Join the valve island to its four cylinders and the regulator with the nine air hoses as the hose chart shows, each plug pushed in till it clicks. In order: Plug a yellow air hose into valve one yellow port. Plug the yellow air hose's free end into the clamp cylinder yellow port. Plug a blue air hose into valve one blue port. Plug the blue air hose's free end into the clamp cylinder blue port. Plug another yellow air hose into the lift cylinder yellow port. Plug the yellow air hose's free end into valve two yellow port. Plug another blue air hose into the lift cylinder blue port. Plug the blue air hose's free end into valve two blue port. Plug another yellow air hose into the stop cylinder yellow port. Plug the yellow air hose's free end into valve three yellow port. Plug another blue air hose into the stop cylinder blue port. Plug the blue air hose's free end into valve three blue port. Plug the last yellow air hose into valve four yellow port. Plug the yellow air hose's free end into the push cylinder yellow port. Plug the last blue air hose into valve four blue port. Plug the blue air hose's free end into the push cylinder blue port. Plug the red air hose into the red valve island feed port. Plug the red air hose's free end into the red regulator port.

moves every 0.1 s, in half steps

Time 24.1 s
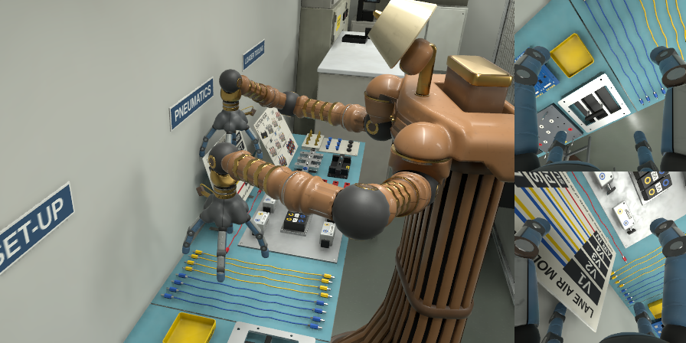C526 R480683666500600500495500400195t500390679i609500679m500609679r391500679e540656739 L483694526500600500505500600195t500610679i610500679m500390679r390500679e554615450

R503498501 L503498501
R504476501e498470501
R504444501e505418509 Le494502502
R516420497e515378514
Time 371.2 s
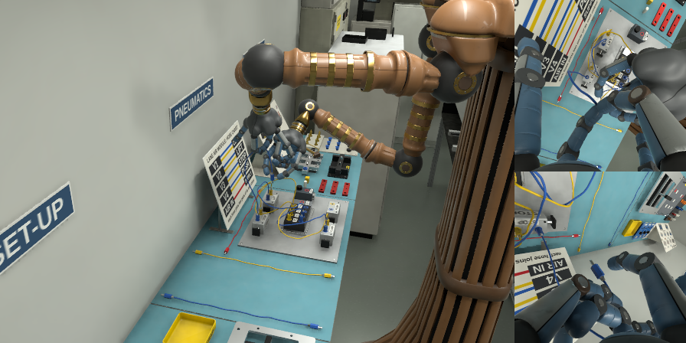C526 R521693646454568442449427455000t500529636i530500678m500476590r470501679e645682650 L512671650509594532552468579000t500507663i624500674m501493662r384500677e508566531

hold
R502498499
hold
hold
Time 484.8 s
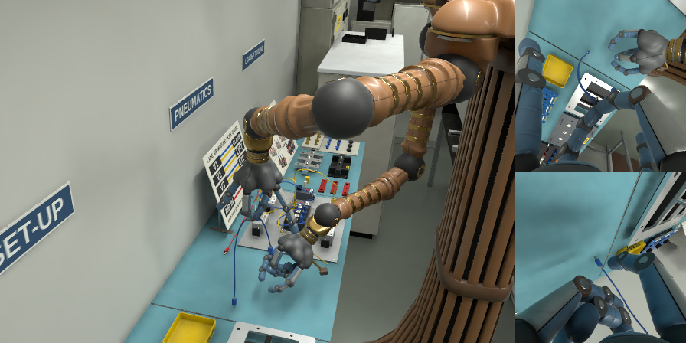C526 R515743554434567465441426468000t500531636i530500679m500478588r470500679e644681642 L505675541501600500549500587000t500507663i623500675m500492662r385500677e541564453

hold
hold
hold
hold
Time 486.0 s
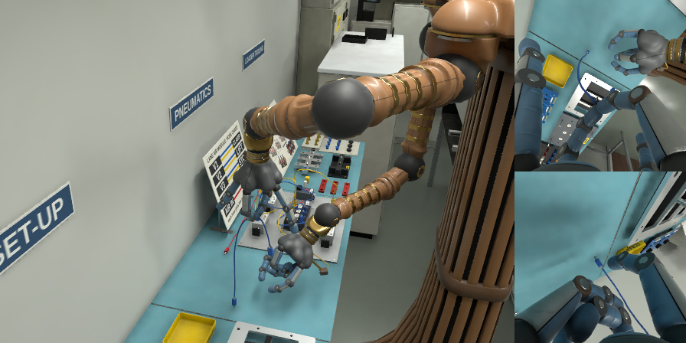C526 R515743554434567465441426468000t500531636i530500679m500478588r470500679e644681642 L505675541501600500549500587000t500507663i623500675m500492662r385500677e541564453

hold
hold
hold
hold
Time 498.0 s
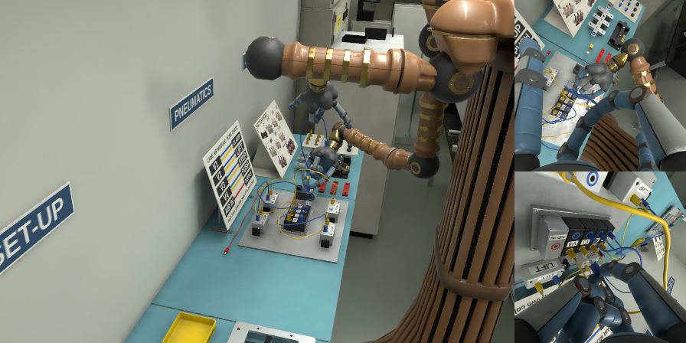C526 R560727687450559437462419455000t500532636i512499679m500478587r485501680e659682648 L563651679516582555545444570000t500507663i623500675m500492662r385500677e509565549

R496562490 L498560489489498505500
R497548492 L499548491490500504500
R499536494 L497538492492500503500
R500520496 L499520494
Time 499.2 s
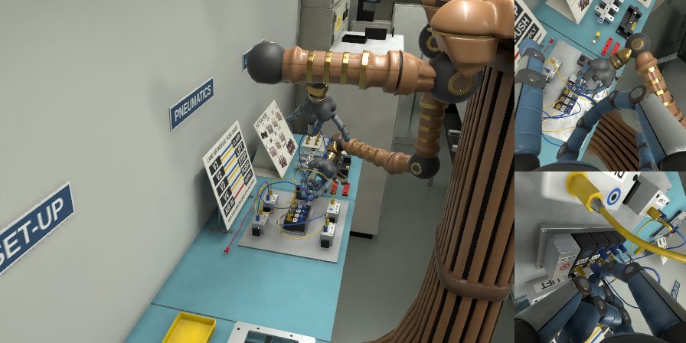C526 R559737686449560438462420454000t500531636i512499679m500478587r485501680e660682648 L563661677514586550546450574000t500507663i623500675m500492662r385500677e510569553

hold
hold
hold
R501500497
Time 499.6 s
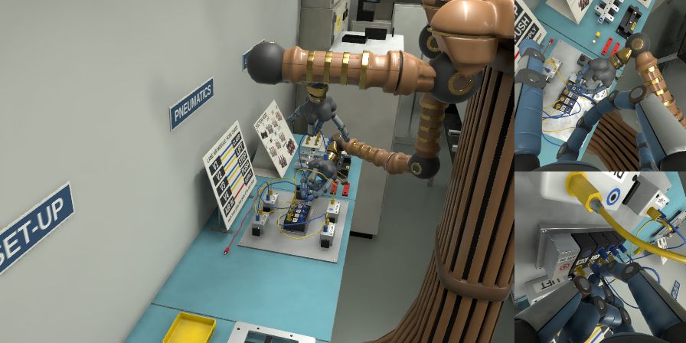C526 R559737686449560438462420454000t500532636i512499679m500478587r485501680e660682648 L563661677514586550546450574000t500507663i623500675m500492662r385500677e510569553

hold
hold
hold
hold
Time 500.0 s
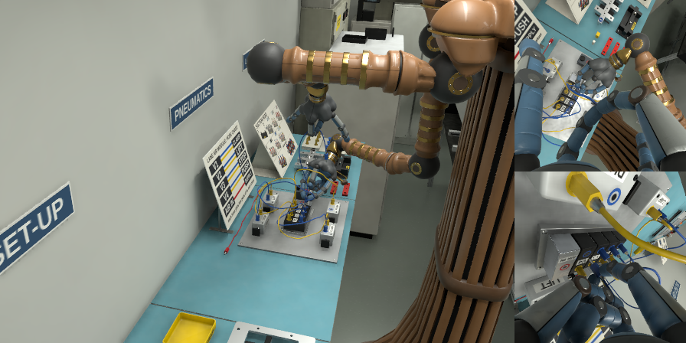C526 R559738686449560438462420454000t500531636i512499679m500478587r485501680e660682648 L563661677514586550546450574000t500507663i623500675m500492662r385500677e510569553

hold
hold
hold
hold
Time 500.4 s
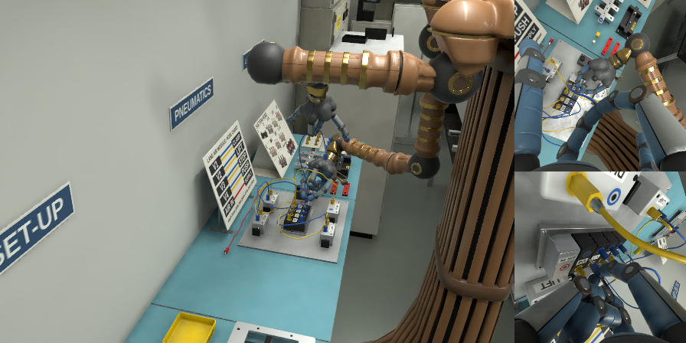C526 R559738686449560438462420454000t500531636i512499679m500478587r485501680e660682648 L563661677514586550546450574000t500507663i623500675m500492662r385500677e510569553

hold
hold
hold
hold
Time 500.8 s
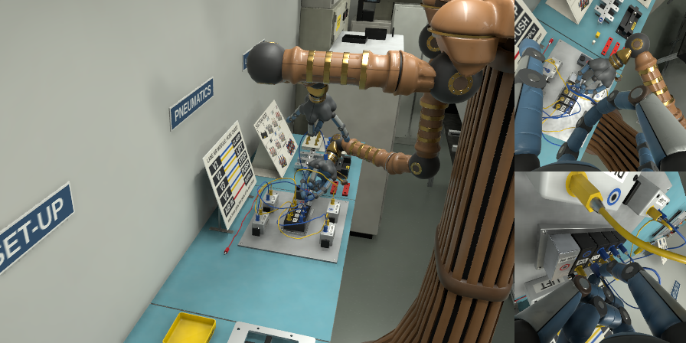C526 R559738686449560438462420454000t500532636i512499679m500478587r485501680e660682648 L563661677514586550546450574000t500507663i623500675m500492662r385500677e510569553

hold
hold
hold
hold
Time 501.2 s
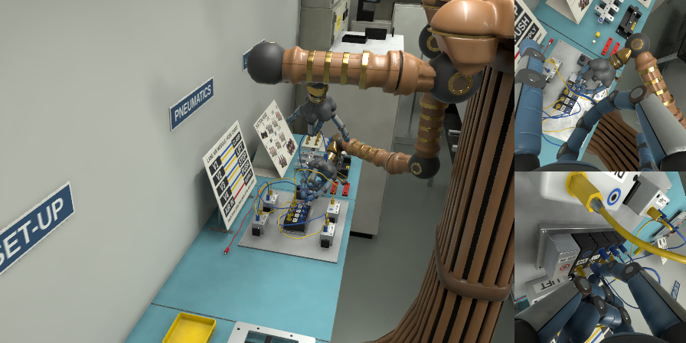C526 R559738686449560438462420454000t500531636i512499679m500478587r485501680e660682648 L563661677514586550546450574000t500507663i623500675m500492662r385500677e510569553

hold
hold
hold
hold
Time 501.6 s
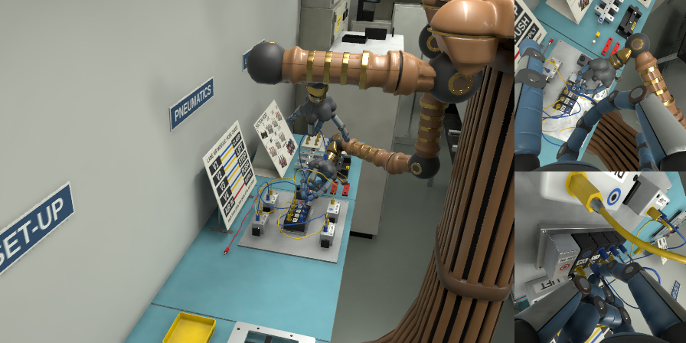C526 R559738686449560438462420454000t500532636i512499679m500478587r485501680e660682648 L563661677514586550546450574000t500507663i623500675m500492662r385500677e510569553

R502502496502500503500 L501502497
R503506493503500505500 L502506496
R503506493 L502508496
R502506496 L502508496
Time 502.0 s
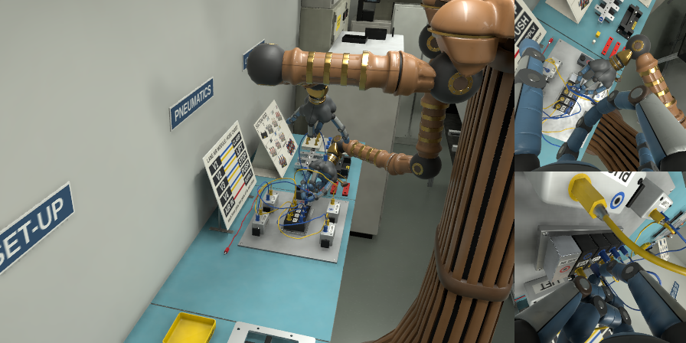C526 R559739685448559439463420453000t500531636i512499679m500478587r485501680e661682647 L563663677514586550546450574000t500507663i623500675m500492662r385500677e510570553

R501506497 L502506496
R501504497 L502504496
R501504497 L501506497
R503508498 L501508497
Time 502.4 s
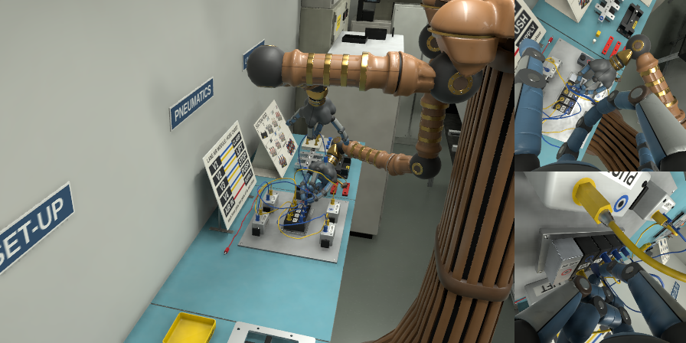C526 R559741685448559439463420453000t500532636i512499679m500478587r485501680e660682648 L563665677514586550546450574000t500507663i623500675m500492662r385500677e510572553

R503510498 L502508496
R502510499 L502508496
R502512499 L501508497
R502514499 L502508499
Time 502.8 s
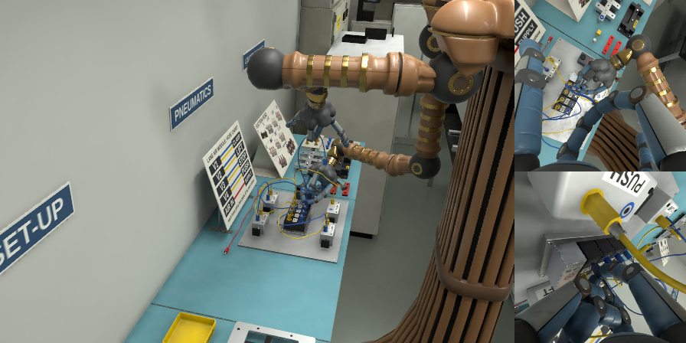C526 R560743685448559438464419453000t500531636i512502679m500478587r485503680e660682648 L563667677514586550546450574000t500507663i623500675m500492662r385500677e510573553

R502514499
R502516496
R502514496
R501512497
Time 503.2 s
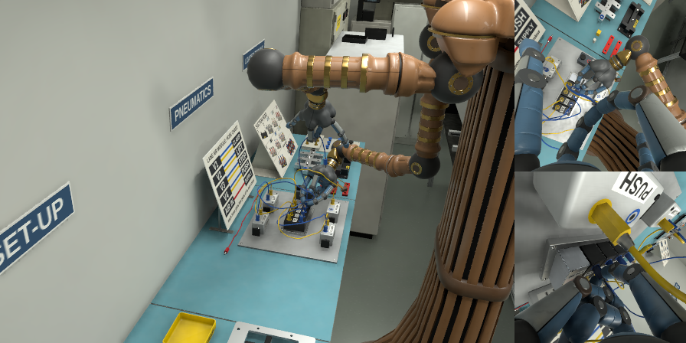C526 R560745685448559438464419453000t500532636i512504678m500478587r485505680e659682648 L563667678514586550546450574000t500507663i623500675m500492662r385500677e510574554

R501508497
hold
hold
hold
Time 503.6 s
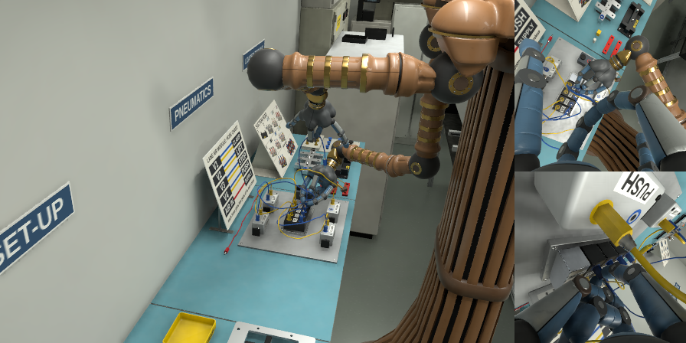C526 R560745685448559438464419453000t500531636i512505678m500478587r485506680e659682648 L563667677514586550546450574000t500507663i623500675m500492662r385500677e510574554

hold
L500498496
hold
hold
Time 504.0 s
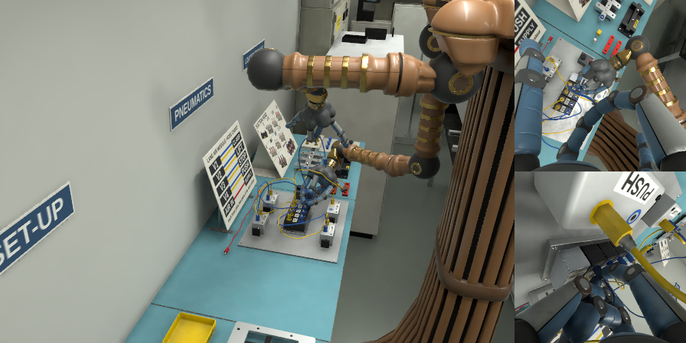C526 R560745685448559438464419453000t500532636i512505678m500478587r485506680e659682648 L562667677514586550546450574000t500507663i623500675m501492662r385500677e510574553

hold
hold
hold
hold
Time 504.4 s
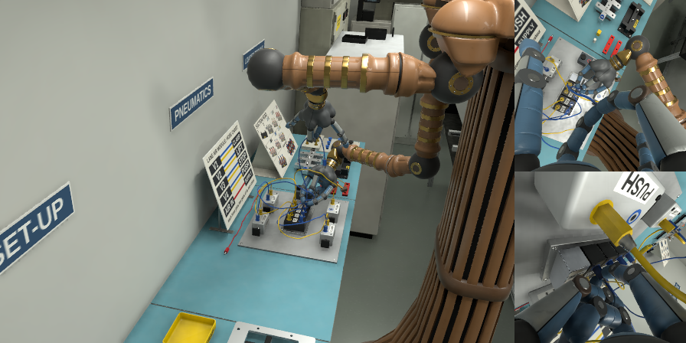C526 R560745685448559438464419453000t500532636i512505678m500478587r485506680e659682648 L562667677514586550546450574000t500507663i623500675m501492662r385500677e510574553

hold
hold
Ri508500501r492500501
hold
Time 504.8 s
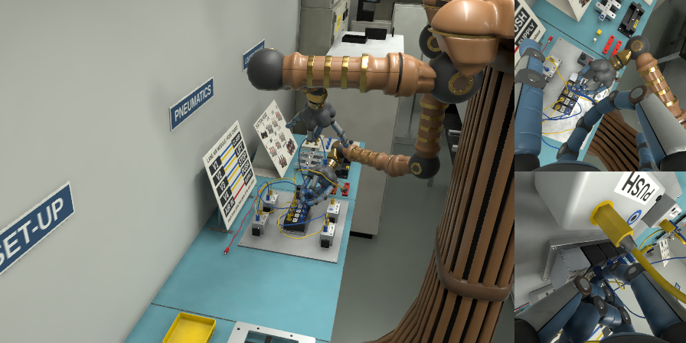C526 R560746685448559438464420453000t500531636i514505678m500478587r483506680e659682648 L562667677514586550546450574000t500507663i623500675m501492662r385500677e510574553

Ri508500501m500501514r492500501
R501500497i508499500r492499500
Ri508497500r492497500
Ri508497500r492496500
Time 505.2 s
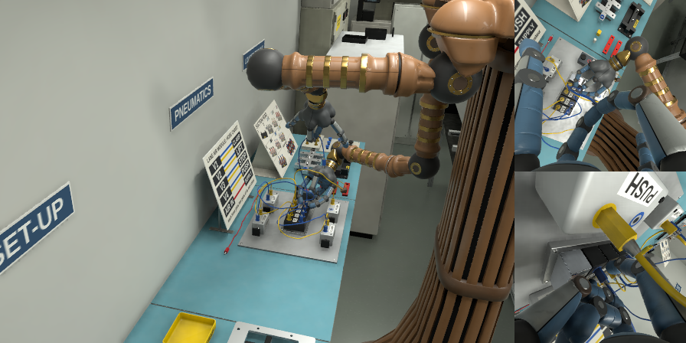C526 R560746685448559439463420453000t500532636i524503678m500477587r473504681e659682648 L562667677514586550546450574000t500507663i623500675m501492662r385500677e510574553

Ri507497500r496496498
L502500496
hold
Rr500499500
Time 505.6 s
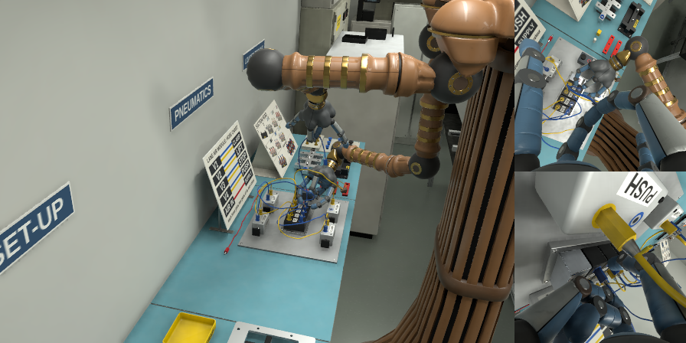C526 R560746685448560439463420453000t500531636i530500678m500477587r470501678e659682648 L562667677514586550546450574000t500507663i623500675m501492662r385500677e510574553

hold
hold
hold
hold
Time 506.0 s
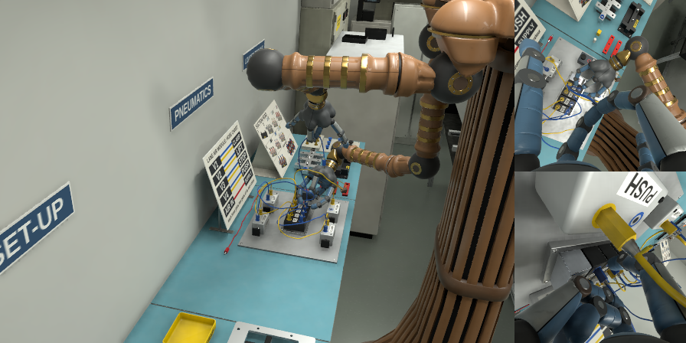C526 R560746685448560439463420453000t500532636i530500678m500477587r470500679e659682648 L562667677514586550546450574000t500507663i623500675m501492662r385500677e510574553

hold
hold
hold
hold
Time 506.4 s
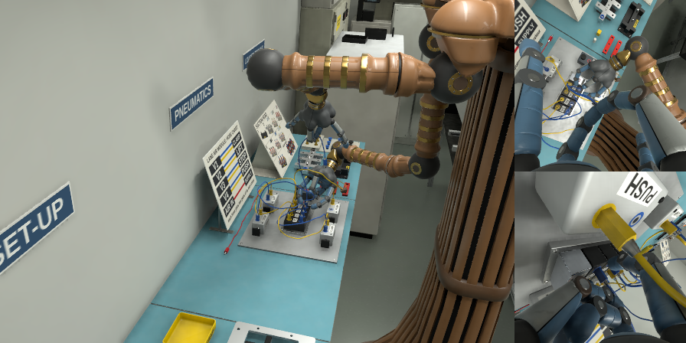C526 R560746685448560439463420453000t500531636i530500678m500477587r470500679e659682648 L562667677514586550546450574000t500507663i623500675m501492662r385500677e510574553

R511484510
R520466521
R520446521
R514432515
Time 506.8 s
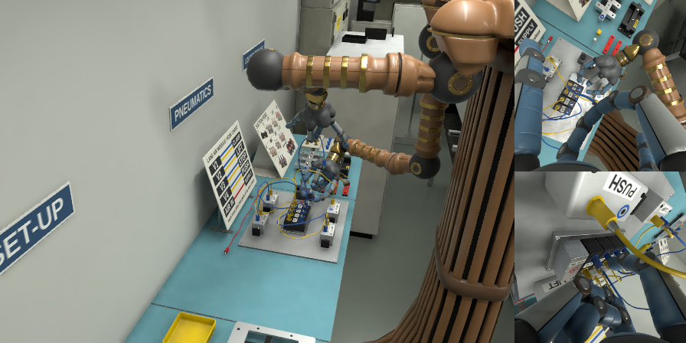C526 R563738689448560439463420453000t500532636i530500678m500477587r470500679e660682648 L562667677514586550546450574000t500507663i623500675m501492662r385500677e510574553

R511420510
R509416506498498501500
R508414505 L502498496
R508414505 L504498495498500501500
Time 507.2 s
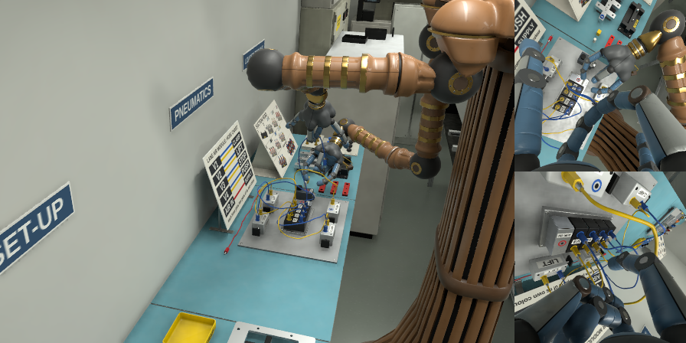C526 R565720691448560439463420453000t500531636i530500678m500478587r471500679e660682648 L563667677514586550546450574000t500507663i623500675m501492662r385500677e510574553

R508414505 L507498493497498499500
R508416505 L510498494
R508436502 L510498494
R509456499 L509498492500498500500
